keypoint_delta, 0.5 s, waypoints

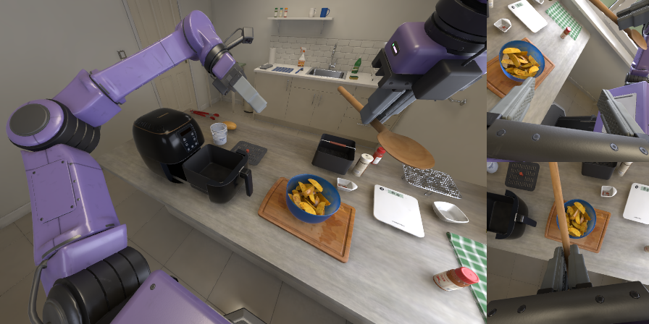R 224 125 261, 5 91 42, 99 0 -11, 10. L 39 163 386, 70 60 -39, -13 -43 -89, 94. Base. Head 28 42. Camera 649, 0 67 74, 100 0 0

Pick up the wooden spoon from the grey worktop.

R503500499509501499489501501 L503499499499501501499500501 B500500536
